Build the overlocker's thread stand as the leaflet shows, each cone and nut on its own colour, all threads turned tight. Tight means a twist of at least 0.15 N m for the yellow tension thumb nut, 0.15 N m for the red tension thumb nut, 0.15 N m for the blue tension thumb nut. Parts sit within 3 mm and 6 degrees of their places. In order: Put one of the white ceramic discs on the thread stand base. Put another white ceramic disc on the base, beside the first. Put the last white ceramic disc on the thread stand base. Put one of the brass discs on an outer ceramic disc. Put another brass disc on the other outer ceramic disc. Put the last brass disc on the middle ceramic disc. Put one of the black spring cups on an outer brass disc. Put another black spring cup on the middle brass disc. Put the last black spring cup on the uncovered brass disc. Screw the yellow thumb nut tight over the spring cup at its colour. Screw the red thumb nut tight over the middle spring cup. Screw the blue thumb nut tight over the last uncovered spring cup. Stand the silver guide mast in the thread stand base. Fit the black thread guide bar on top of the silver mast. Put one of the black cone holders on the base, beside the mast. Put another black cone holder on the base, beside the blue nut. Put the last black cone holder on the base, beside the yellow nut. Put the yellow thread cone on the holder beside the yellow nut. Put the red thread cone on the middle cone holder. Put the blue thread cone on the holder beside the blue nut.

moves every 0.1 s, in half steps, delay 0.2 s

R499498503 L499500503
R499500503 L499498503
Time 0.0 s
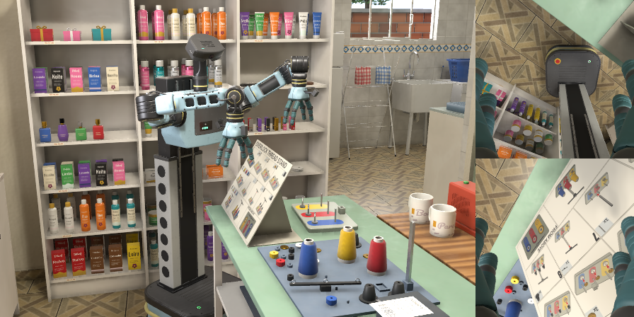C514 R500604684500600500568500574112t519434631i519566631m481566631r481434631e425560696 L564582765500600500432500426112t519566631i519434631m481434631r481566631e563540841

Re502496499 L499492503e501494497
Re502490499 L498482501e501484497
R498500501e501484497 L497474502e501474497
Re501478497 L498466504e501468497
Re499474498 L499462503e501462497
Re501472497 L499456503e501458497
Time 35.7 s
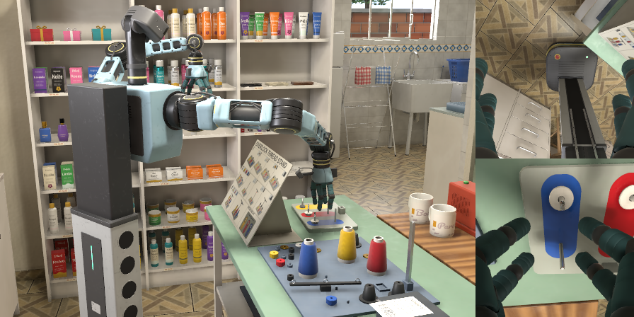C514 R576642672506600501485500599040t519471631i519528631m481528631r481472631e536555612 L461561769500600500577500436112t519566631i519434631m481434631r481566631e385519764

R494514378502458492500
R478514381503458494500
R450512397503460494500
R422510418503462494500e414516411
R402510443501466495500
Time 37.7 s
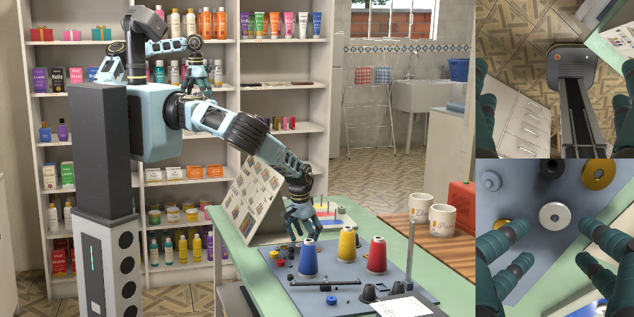C514 R555655631512599512430500572040t519471631i519528631m481528631r481472631e508560574 L461561769500600500577500436112t519566631i519434631m481434631r481566631e385519765

hold
hold
hold
Rt500511500i500495500m500490500r500510500
hold
Rt500505500i500495500m500495500r500505500
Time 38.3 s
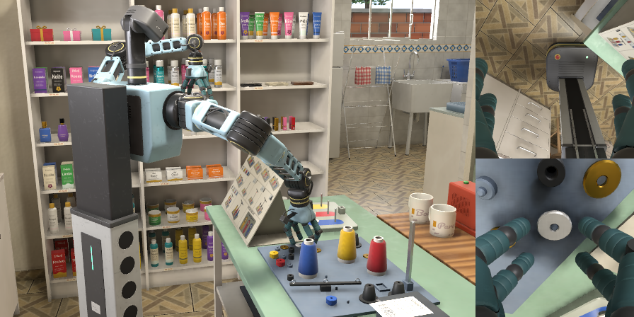C514 R554658631512598512430500572040t519471631i519528631m481528631r481472631e509560575 L460561769500600500577500436112t519566631i519434631m481434631r481566631e385519765

Ri500495500m500496500r500504500
R498498501i500495500
Rt500502500i500498500r500502500
Rt500506498i500494498m500494498r500506498
Rt500508498i500493498m500493498r500507498
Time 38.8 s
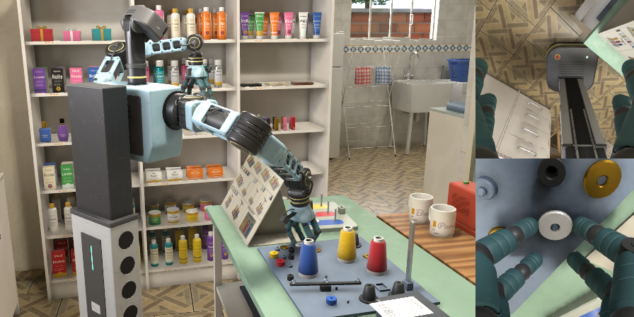C514 R554658631512598512430500572028t519478631i519522631m481519631r481481631e509560575 L461561769500600500577500436112t519566631i519434631m481434631r481566631e385519765

Ri500491497m500493498r500507498
hold
hold
R497486499
R501470502
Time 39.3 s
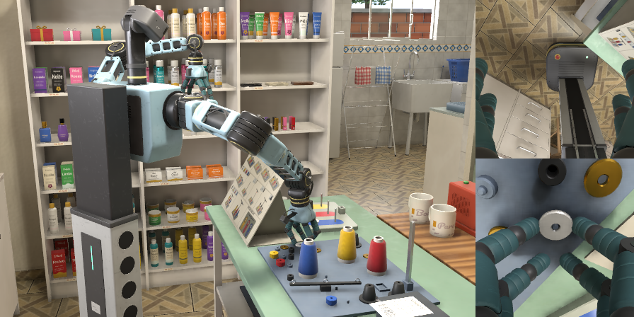C514 R554658631512598512430500572025t519480631i519522631m481512629r481488629e509560575 L461561769500600500577500436112t519566631i519434631m481434631r481566631e385519765

R513448511500494500500
R531436521500486500500
R561442538500478500500
R584460558500470500500
R587476579500466500500
